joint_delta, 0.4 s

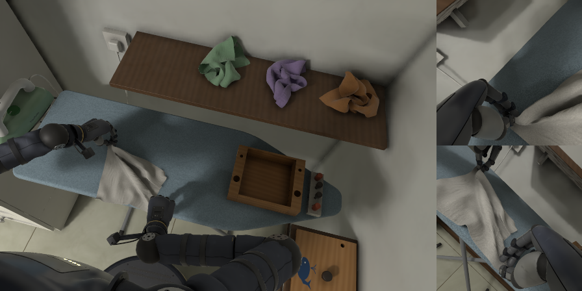R joints 41 37 -108 121 -20 -79 98, 341 -72 894, 19 4 -98, 96 20 19, 3, tips 16 36 125, 24 54 126, 6 54 126, -10 40 66, -21 39 60. L joints 24 41 -50 100 30 -46 30, 523 157 917, 5 -11 -99, -93 37 -9, 0, tips 13 -47 121, 23 -52 125, 7 -54 125, -10 -43 56, -22 -42 51. Torso joints 868. Base. Camera 120 -253 1833, 47 5 -88, 22 -97 7

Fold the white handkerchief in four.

R499499499498502502501497t499509500i500494498m500499499r500500499l500500500 L501500500499502501499500t508467479i495518491m497521487r500500500l500500500 B500500500
